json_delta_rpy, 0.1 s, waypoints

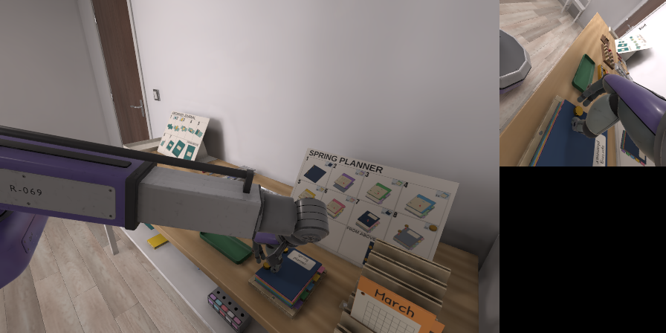R 609 -189 60, 11 3 -99, -19 98 1, 32, tips 15 24 122, 23 71 123, 7 71 123, -9 31 78, -18 32 70. Base. Camera 345 -559 517, 46 80 -38, 87 -49 1

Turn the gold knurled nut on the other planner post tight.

{"arm": {"position": {"x": 1.0, "y": -0.8, "z": -6.2}, "rotation": {"roll": 0.7, "pitch": 1.0, "yaw": 31.5}, "grip": 0.26, "thumb": {"thumb_x": 1.0, "thumb_y": 7.5, "thumb_z": -2.0}, "index": {"index_x": 0.0, "index_y": -2.0, "index_z": 0.0}, "middle": {"middle_x": 0.0, "middle_y": -3.3, "middle_z": -1.0}, "ring": {"ring_x": 0.0, "ring_y": -1.0, "ring_z": -3.0}, "little": {"little_x": 1.0, "little_y": 0.0, "little_z": -1.0}}, "base": {"forward": -0.1, "left": 0.6, "turn_left": 0.0}}
